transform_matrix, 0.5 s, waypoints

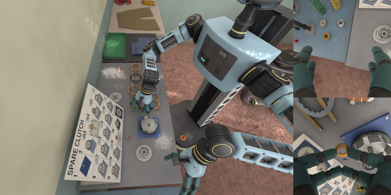R 505 -5 784, 32 17 -93, -60 80 -6, 15, tips 19 -15 109, 19 16 109, -19 6 108, -19 -7 108. L 511 351 891, 45 11 -89, -21 -95 -23, 112, tips 19 66 131, 19 -66 131, -19 -66 131, -19 66 131. Base. Camera 653 348 1450, -27 -52 -81, -91 42 4
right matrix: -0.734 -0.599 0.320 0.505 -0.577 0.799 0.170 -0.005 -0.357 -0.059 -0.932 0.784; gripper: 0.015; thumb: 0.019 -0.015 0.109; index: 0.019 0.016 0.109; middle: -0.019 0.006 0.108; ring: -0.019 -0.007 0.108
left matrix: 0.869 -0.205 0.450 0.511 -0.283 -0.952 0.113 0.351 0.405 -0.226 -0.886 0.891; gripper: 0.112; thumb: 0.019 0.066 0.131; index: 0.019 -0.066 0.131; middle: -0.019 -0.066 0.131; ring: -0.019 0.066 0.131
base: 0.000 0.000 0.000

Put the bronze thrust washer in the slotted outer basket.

right matrix: -0.687 -0.714 0.135 0.495 -0.701 0.700 0.135 0.085 -0.191 -0.002 -0.982 0.766; gripper: 0.000; thumb: 0.019 -0.013 0.107; index: 0.019 0.012 0.107; middle: -0.019 0.003 0.106; ring: -0.019 -0.004 0.106
left matrix: 0.869 -0.206 0.450 0.511 -0.284 -0.952 0.113 0.351 0.405 -0.225 -0.886 0.891
